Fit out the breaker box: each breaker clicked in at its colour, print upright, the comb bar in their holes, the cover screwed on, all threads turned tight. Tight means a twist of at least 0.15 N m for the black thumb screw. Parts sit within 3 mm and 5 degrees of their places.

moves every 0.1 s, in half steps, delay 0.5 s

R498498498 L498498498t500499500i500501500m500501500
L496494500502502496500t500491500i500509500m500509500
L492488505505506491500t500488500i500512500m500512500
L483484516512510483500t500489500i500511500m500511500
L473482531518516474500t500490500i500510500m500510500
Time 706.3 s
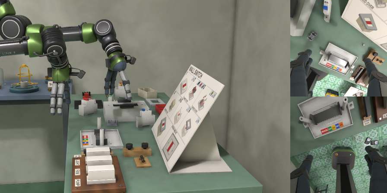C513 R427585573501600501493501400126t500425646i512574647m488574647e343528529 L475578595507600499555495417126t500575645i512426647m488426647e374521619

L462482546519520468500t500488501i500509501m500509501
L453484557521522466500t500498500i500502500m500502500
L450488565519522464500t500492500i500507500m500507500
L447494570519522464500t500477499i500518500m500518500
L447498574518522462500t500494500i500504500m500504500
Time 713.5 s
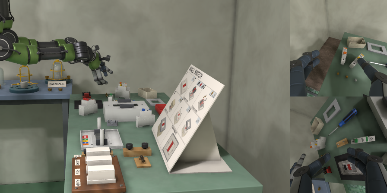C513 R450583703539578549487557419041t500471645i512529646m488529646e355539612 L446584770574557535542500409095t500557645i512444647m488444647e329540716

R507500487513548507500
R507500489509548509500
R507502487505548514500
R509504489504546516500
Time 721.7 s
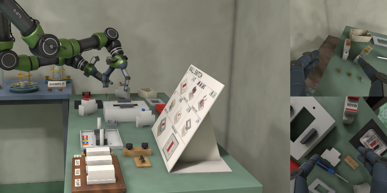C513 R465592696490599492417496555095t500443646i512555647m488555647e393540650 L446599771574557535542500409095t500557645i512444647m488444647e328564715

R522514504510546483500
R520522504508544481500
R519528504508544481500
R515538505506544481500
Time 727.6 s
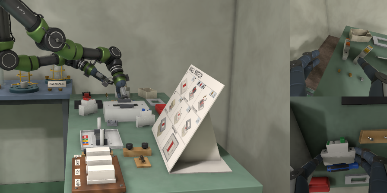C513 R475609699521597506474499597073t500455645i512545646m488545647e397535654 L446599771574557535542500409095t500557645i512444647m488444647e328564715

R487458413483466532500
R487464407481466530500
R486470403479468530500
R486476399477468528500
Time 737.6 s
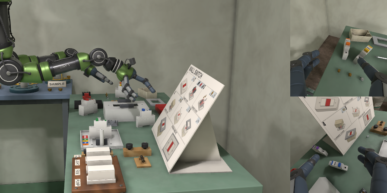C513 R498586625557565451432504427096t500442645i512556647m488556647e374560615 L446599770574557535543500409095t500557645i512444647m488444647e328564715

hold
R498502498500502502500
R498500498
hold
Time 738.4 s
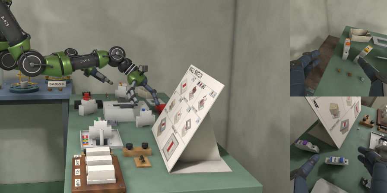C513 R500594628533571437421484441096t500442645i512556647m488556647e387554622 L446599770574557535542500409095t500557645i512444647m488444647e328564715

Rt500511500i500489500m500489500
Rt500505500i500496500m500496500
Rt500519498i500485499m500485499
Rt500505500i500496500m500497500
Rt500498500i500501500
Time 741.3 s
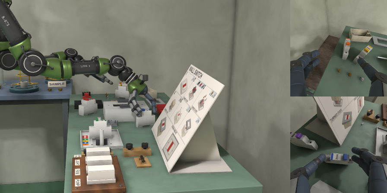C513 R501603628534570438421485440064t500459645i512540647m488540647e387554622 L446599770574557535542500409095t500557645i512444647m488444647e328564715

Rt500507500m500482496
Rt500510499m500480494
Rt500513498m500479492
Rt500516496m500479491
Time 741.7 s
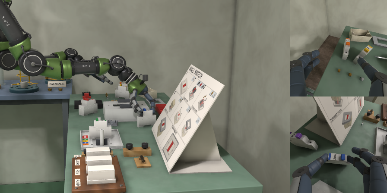C513 R501603628534570438421484440048t500467646i512540647m488524648e387554622 L446599770574557535542500409095t500557645i512444647m488444647e328564715

Rt500519495
hold
hold
R498486498
R498472498
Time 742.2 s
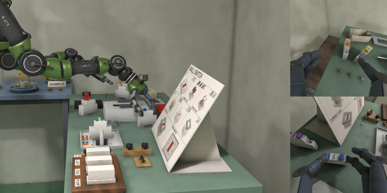C513 R501603628534570438421485440048t500466646i512540647m488521648e387554622 L446599770574557535542500409095t500557645i512444647m488444647e328564715

R495452494500494500500
R495442486500486500500
R489448467500474500500
R483462447500464500500
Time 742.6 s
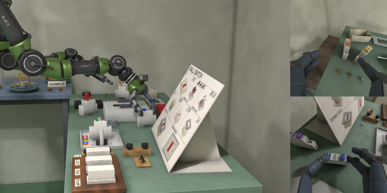C513 R501603628534570438421484440047t500468645i512540647m488523647e387554622 L446599770574557535542500409095t500557645i512444647m488444647e328564715

R479476430500458500500
R476486420500456500500
R475492412500456498500
R475496410500454498500
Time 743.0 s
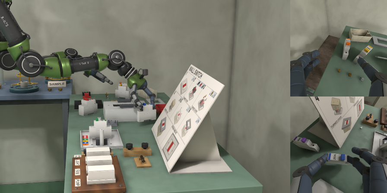C513 R500595627538571440426484435047t500468645i512540647m488523647e384556620 L446599770574557535542500409095t500557645i512444647m488444647e328564715

R475500412500454498500
R475506414500454498500
R478514422500456498500
R481520434500458498500
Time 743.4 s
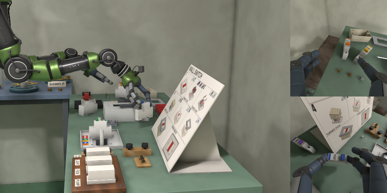C513 R497592614551571451443484419046t500468645i512541647m488523647e375560612 L446599770574557535542500409095t500557645i512444647m488444647e328564715

R487520453500466498500
R491518473500476500500
R495512488500486500500
hold
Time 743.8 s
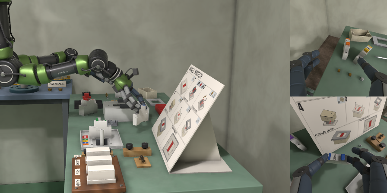C513 R494594600562571466466485407046t500468645i512541647m488523647e368562606 L446599770574557535542500409095t500557645i512444647m488444647e328564715

hold
hold
hold
R498504500
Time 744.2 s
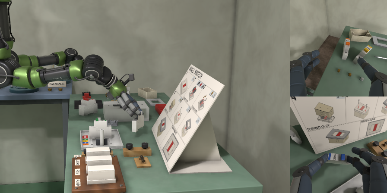C513 R493597595567570476481485403046t500468645i512541647m488523647e367562604 L446599770574557535542500409095t500557645i512444647m488444647e328564715

R498508500
R498514500
R496518502498502500500
R496522502
R496522502
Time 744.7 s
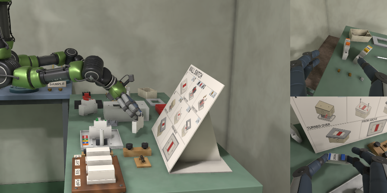C513 R493597595567570477482485403046t500468645i512541647m488523647e367562604 L446599770574557535542500409095t500557645i512444647m488444647e328564715

R496520502
R496516502498500502500
hold
hold
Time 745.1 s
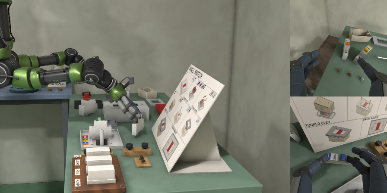C513 R493600595567570476482484403046t500468645i512541647m488523647e366562604 L446599770574557535542500409095t500557645i512444647m488444647e328564715

hold
R498502500t500501500m500497499
Rt500501500m500499500
Rt500499500i500501500m500499500
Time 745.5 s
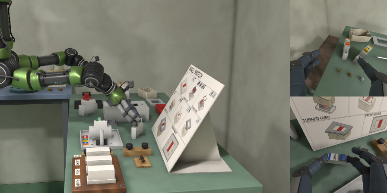C513 R492603595567570475481483403046t500468645i512541647m488523647e366562604 L446599770574557535542500409095t500557645i512444647m488444647e328564715

Rt500498500i500503500m500501500
Rt500497500i500504500m500502500
Rt500495500i500505500m500503500
Rt500487500i500510500m500517499
Rt500486500i500506500m500517499
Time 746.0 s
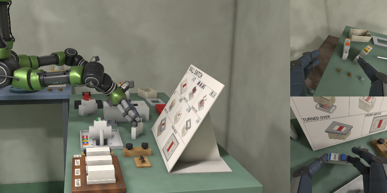C513 R492603595566570475481483403049t500467645i512541647m488525648e366562604 L446599770574557535542500409095t500557645i512444647m488444647e328564715

R498502500500500500500t500486500i500501500m500513499
Rt500488500i500496500m500505499
Ri500494500
Ri500495500
hold
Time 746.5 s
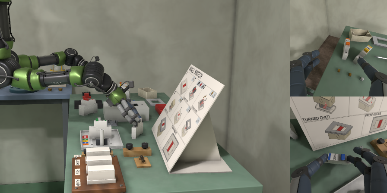C513 R492603595566570475481483403062t500462645i512549647m488535648e366562604 L446599770574557535542500409095t500557645i512444647m488444647e328564715

Rt500496500i500498500
Rt500497500
hold
Rt500498501
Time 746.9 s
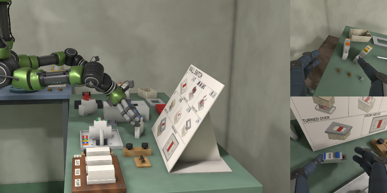C513 R492603595567570475481484403074t500453645i512545647m488543647e366562604 L446599770574557535542500409095t500557645i512444647m488444647e328564715

Rt500487500i500509500m500510500
R498504502t500477499i500518500m500518500
R498506504500500500500t500467496i500523500m500523500
R498506504500500498500t500471494
R498500504503498490500t500482495
R497496506506498483500t500502501
R497496510508496479500t500511504
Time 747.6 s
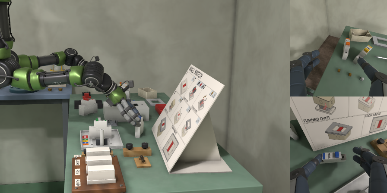C513 R492602595567570475481484403081t500450646i512548647m488548647e366562604 L446599770574557535542500409095t500557645i512444647m488444647e328564715

R499494512510496475500t500513505
R499496512509496473500
R499498510511496473500t500504501
R499498508510496477500
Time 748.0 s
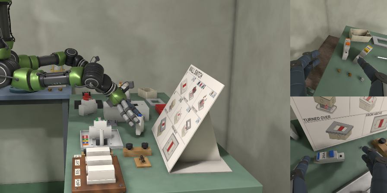C513 R493603596569569476481485403126t500417641i512567647m488567647e365563604 L446599770574558535542500409095t500557645i512444647m488444647e328564715

R499496506508496481500
R498496504505498487500
hold
R498498500
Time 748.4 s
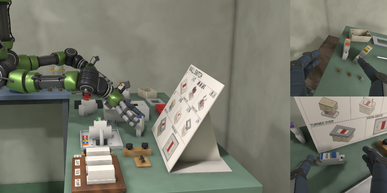C513 R493603598578560482482493402121t500430646i512567647m488568647e360563605 L446599770574557535542500409095t500557645i512444647m488444647e328564715

hold
hold
hold
hold
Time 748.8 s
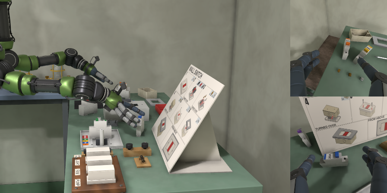C513 R493602599584553486483499401119t500431646i512567647m488568647e359563605 L446599770574557535542500409095t500557645i512444647m488444647e328564715

hold
R498498502
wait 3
R499508510500498500500t500504500i500497500m500497500
R502520520500498498500i500496500m500496500
R502536522t500504500i500496500m500496500
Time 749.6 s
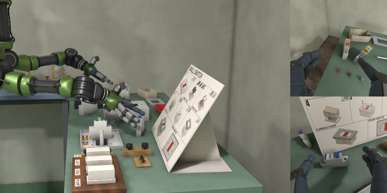C513 R493602599584552486483500401119t500431646i512567647m488568647e358563605 L446599770574557535542500409095t500557645i512444647m488444647e328564715

R502544518500498498500t500504500i500496500m500496500
R499544512t500504500i500496500m500496500
R499534506t500504500i500496500m500496500
R498520502t500504500i500496500m500496500
Rt500504500i500496500m500496500
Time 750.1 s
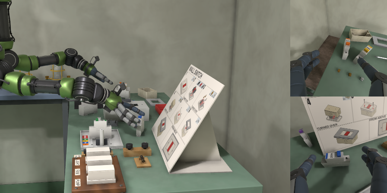C513 R493604601584552486484500401112t500435646i512564647m488564647e359563605 L446599770574557535542500409095t500557645i512444647m488444647e328564715

Rt500504500i500496500m500496500
Rt500504500i500496500m500496500
Rt500504500i500496500m500496500
Rt500504500i500496500m500496500
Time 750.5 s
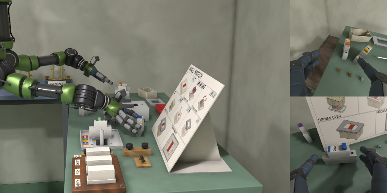C513 R494611603585551487485500401103t500440646i512559647m488560647e360563605 L446599770574557535542500409095t500557645i512444647m488444647e328564715

Rt500504500i500496500m500496500
Rt500504500i500496500m500496500
Rt500504500i500496500m500496500
Rt500504500i500496500m500496500
Rt500504500i500496500m500496500
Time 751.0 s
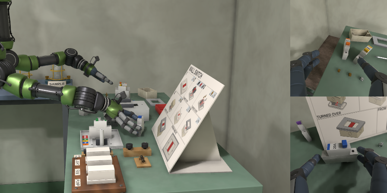C513 R494612603585551487485500401088t500447646i512552647m488552647e360563605 L446599770574557535542500409095t500557645i512444647m488444647e328564715

Rt500504500i500495500m500495500
Rt500499500
Rt500507500i500495500m500495500
Rt500526496i500482498m500482498
Rt500542489i500470495m500470495
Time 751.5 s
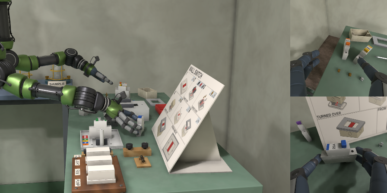C513 R494612603585551487485500401078t500452646i512548647m488548647e360563605 L446599770574557535542500409095t500557645i512444647m488444647e328564715

Rt500544486i500465493m500465493
Rt500545485i500462492m500462492
R498490500t500544486
R498478500
R498454500502502496500
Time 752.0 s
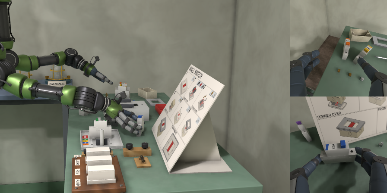C513 R494612603585551487485500401074t500455645i512546647m488546647e360563605 L446599770574557535542500409095t500557645i512444647m488444647e328564715

R496428498501506488500
R490412497504512478500
R485410491505518469500
R477420486507526465500
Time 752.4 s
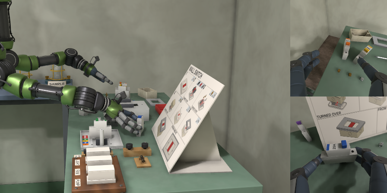C513 R494611603585551487485500401073t500456645i512546647m488546647e360563605 L446599770574557535542500409095t500557645i512444647m488444647e328564715

R470430479508532463500
R463444474509536467500
R457454470509540471500
R452464465508544477500
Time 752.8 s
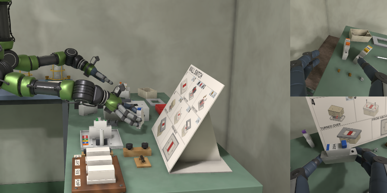C513 R493600603588545484481502402073t500456645i512546647m488546647e355564606 L446599770574557535542500409095t500557645i512444647m488444647e328564715

R450472463508546481500
R448478459507548485500
R446484459507548491500
R445488457508548497500
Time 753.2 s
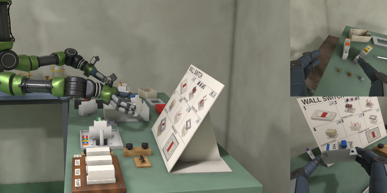C513 R489589599591529470465512407073t500456645i512546647m488546647e345564607 L446599770574557535542500409095t500557645i512444647m488444647e328564715

R445492457508550503500
R448496459509550509500
R450500461509548513500
R452504463512546517500
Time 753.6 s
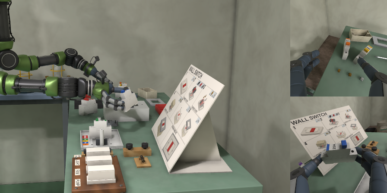C513 R481584593583522448444521420073t500456645i512546647m488546647e338564607 L446599770574557535542500409095t500557645i512444647m488444647e328564715

R456504462512544519500
R460506466512542523500
R465508469513540527500
R469512475515536531500
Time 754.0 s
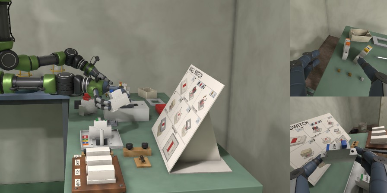C513 R472583585565526429424523439073t500456645i512546647m488546647e337563606 L446599770574557535542500409095t500557645i512444647m488444647e328564715

R476516480518534534500
R485534487515528529500
R491568493510518519500
R494586497
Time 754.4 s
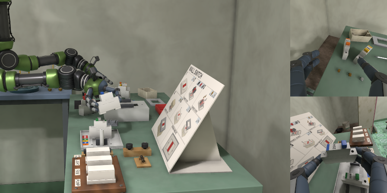C513 R465584579542537417409517461073t500456645i512546647m488546647e340564606 L446599770574557535542500409095t500557645i512444647m488444647e328564715

R496576498
R498550498
R498526500
hold
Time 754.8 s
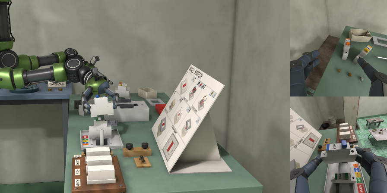C513 R461589575519549415402503479073t500456645i512546647m488546647e348564607 L446599770574557535542500409095t500557645i512444647m488444647e328564715

hold
hold
hold
R498508498
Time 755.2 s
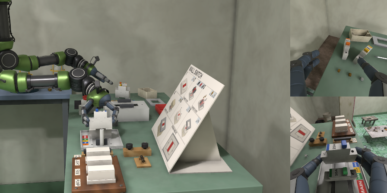C513 R460600575516551415402501482073t500456645i512546647m488546647e349564607 L446599770574557535542500409095t500557645i512444647m488444647e328564715

R498520496502502496500
R496530496501502492500
R494536497503502490500
R494534499
R496530498501500494500
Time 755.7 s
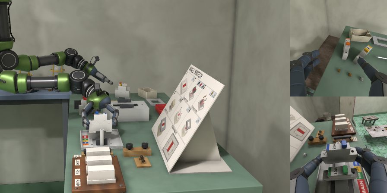C513 R460601575516551415402501482073t500456645i512546647m488546647e349564607 L446599770574557535542500409095t500557645i512444647m488444647e328564715

R500518500
R502510500
R504504502500500502500
R506504501501500506500
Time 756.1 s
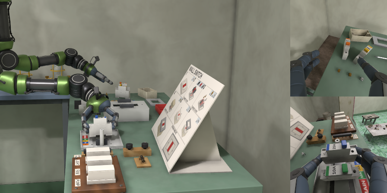C513 R460606575517551416402505483073t500456645i512546647m488546647e348564607 L446599770574557535542500409095t500557645i512444647m488444647e328564715

R506504501499500510500
R504504500497500514500
R502512498
R499520494
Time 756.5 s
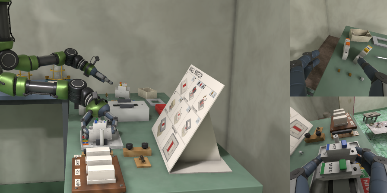C513 R460609575518551416402507483073t500456645i512546647m488546647e349564607 L446599770574557535542500409095t500557645i512444647m488444647e328564715

R499526492
R499530490
hold
hold
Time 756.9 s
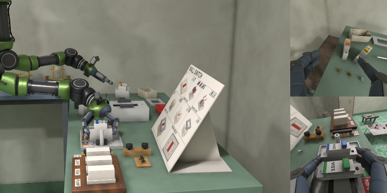C513 R461610575515551415401501483073t500456645i512546647m488546647e351564607 L446599770574557535542500409095t500557645i512444647m488444647e328564715

R497518494
R498508496
R498502498
R496498500
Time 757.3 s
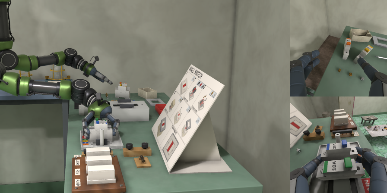C513 R461610575515550415401500483073t500457644i512547646m488547646e353564608 L445599771574557535542500409095t500557645i512444647m488444647e328564715

R496498500
hold
hold
hold
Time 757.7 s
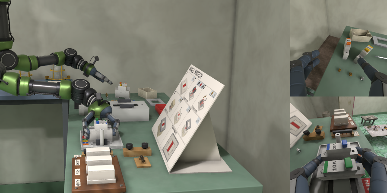C513 R461610575514551415401499483073t500457644i512547646m488547646e352564608 L446599770574557535542500409095t500557645i512444647m488444647e328564715

hold
R498498500t500523496i500480498m500480498
R498494500t500501500i500500501m500500501
R498484500t500499500i500501500m500501500
R498468500t500498500i500503500m500503500
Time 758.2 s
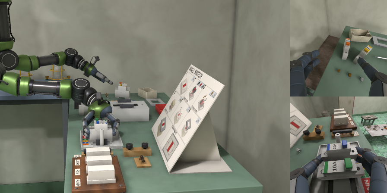C513 R461610575514551415401499483073t500457644i512547646m488547646e352564607 L446599770574557535542500409095t500557645i512444647m488444647e328564715

R498438500t500498500i500503500m500503500
R495418507500496500500t500490500i500507500m500507500
R486418538502488500500t500481500i500515500m500515500
R477434575502478500500t500479501i500518500m500518500
R468456606502474500500i500511500m500511500
R464472620502474500500t500494500
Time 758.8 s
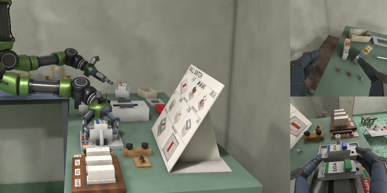C513 R461607575514551415401499483079t500454644i512550647m488550647e351564607 L446599770574557535542500409095t500557645i512444647m488444647e328564715

R462484626502476500500t500499500
R463490628502478500500
R463494630502478500500
R463496630502478502500
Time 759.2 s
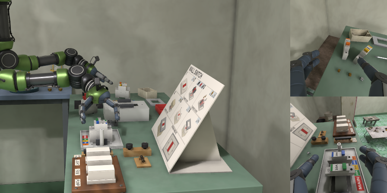C513 R459595582521552417403499475116t500434645i512566647m488566647e344564606 L446599770574557535542500409095t500557645i512444647m488444647e328564715

R461498631502480502500
R461498631502480502500
R463500630502480500500
R463500630502480500500
